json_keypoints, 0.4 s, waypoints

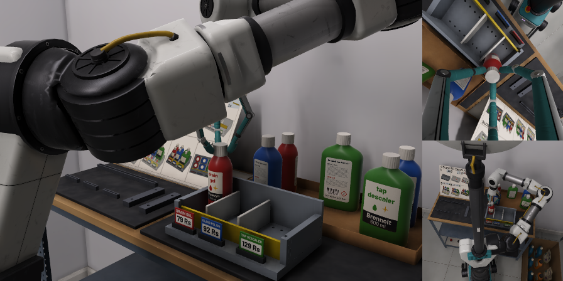R 485 -159 984, 0 1 -100, 3 100 1, 33, tips 0 -22 198, 19 12 199, -20 13 199. Base. Camera -334 -478 1232, 89 37 -26, 38 -92 0
{"arm": {"points": [485.9, -160.0, 1104.1, 484.7, -185.3, 983.8, 486.2, -132.5, 984.3], "thumb": [0.0, -22.4, 197.9], "index": [19.2, 11.7, 198.7], "middle": [-19.8, 12.7, 198.6]}, "base": [0.0, 0.0, 0.000]}

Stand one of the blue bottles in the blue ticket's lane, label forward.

{"arm": {"points": [486.1, -159.2, 1103.9, 485.2, -193.8, 983.9, 487.0, -124.4, 983.9], "thumb": [0.0, -30.8, 199.5], "index": [27.2, 15.7, 199.8], "middle": [-26.9, 16.0, 199.3]}}
